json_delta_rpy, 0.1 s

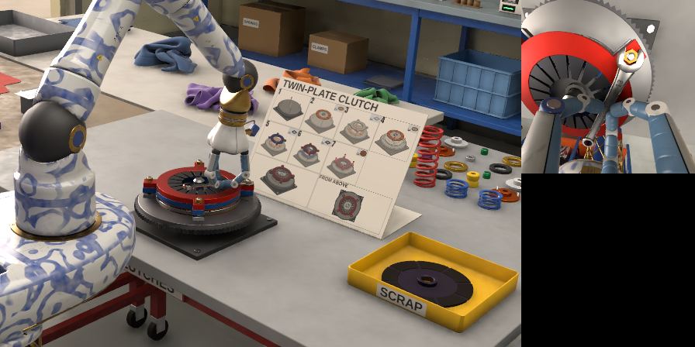R 496 9 112, -8 10 -99, -41 -91 -6, 9, tips 0 -15 132, 6 9 133, -6 10 133. Base. Camera -734 -1134 822, 71 60 -37, 66 -75 6

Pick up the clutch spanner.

{"arm": {"position": {"x": -0.6, "y": -2.7, "z": -1.7}, "rotation": {"roll": -1.2, "pitch": -1.0, "yaw": 2.4}, "grip": 0.00}}
